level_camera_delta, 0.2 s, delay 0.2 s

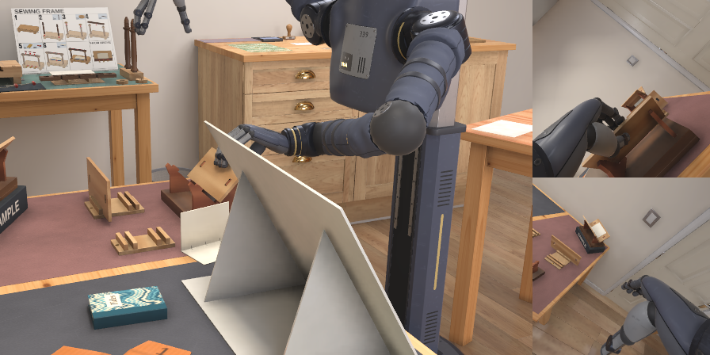R -240 176 1741, 0 100 0, -89 0 -46, 96, tips 15 -12 123, 21 106 124, 4 106 125, -13 107 122, -28 104 102. L -79 417 1415, -71 64 -31, 65 76 8, 2, tips 17 -39 123, 22 -58 125, 4 -55 123, -12 -52 120, -27 -55 108. Base. Camera 510, 1 30 95, 100 -2 0

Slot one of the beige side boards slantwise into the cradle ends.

R500500500 L500500500500500500516t499511500i500490500m500490501r500488501l499489501 B500500500
